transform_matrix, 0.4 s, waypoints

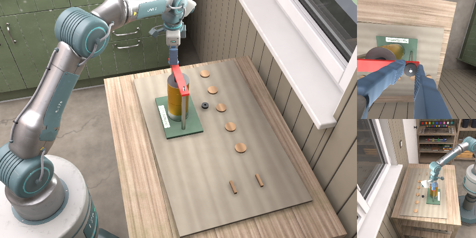R 465 521 255, 0 7 -100, 1 100 7, 27. Base. Camera 439 -571 1182, 3 64 -77, 100 -4 0
matrix: -1.000 0.015 0.002 0.465 0.015 0.997 0.074 0.521 0.000 0.074 -0.997 0.255; gripper: 0.027
base: 0.000 0.000 0.000

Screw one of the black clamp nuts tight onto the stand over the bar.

matrix: -0.653 0.756 0.053 0.473 0.758 0.651 0.047 0.516 0.001 0.071 -0.997 0.255; gripper: 0.014
